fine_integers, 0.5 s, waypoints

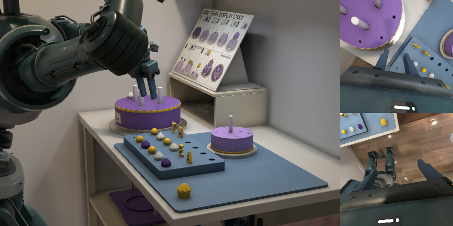R 231 -260 375, 0 0 -100, 0 -100 0, 110. L 474 294 160, 24 11 -96, 39 -92 -1, 41. Base. Camera -88 -1372 557, 35 90 -26, 93 -36 -1
23120,-25970,37530,31409,-1,1,11000,47389,29352,16021,-29931,-5995,-3964,4101,0,0,0

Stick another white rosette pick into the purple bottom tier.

23134,-25980,37507,31415,-2,0,11000,46858,17047,8468,-29970,-5988,-3953,4101,-2,-1,0
